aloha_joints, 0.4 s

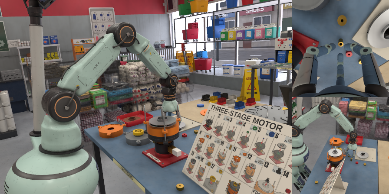R joints -4 37 94 -1 41 5, 518 43 869, 0 0 -100, 100 0 0, 26, tips 0 -23 146, 18 10 146, -17 10 146. Torso joints 273. Base. Camera -186 -898 1327, 50 83 -24, 85 -53 -8
[-0.078, 0.644, 1.644, -0.013, 0.716, 0.088, 0.18, 0.000, -0.023, 0.146, 0.018, 0.010, 0.146, -0.017, 0.010, 0.146, 0.273, 0.000, 0.000, 0.000]

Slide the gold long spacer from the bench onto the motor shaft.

[-0.078, 0.661, 1.640, -0.013, 0.703, 0.088, 0.21, 0.000, -0.022, 0.146, 0.020, 0.012, 0.147, -0.020, 0.012, 0.147, 0.273, 0.000, 0.000, 0.000]
